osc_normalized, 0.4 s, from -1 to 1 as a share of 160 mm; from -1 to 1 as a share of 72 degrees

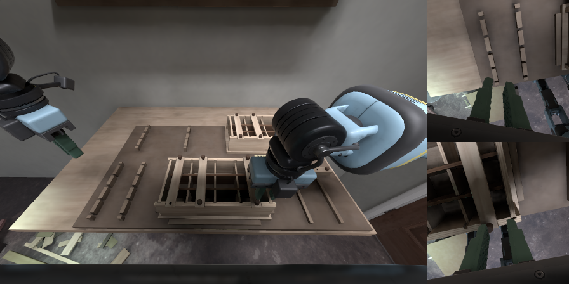R 328 -129 1027, 1 0 -100, -1 -100 0, 25. L 399 344 1108, 0 0 -100, -42 -91 0, 16. Base. Head 0 45. Camera 169 1 1368, 71 0 -71, 0 -100 0

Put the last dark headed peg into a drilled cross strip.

[0.233, -0.456, -0.059, 0.000, 0.000, 0.000, 0.54, 0.000, 0.000, 0.000, 0.000, 0.000, 0.000, 0.71, 0.000, 0.000, 0.000, 0.000, 0.000]
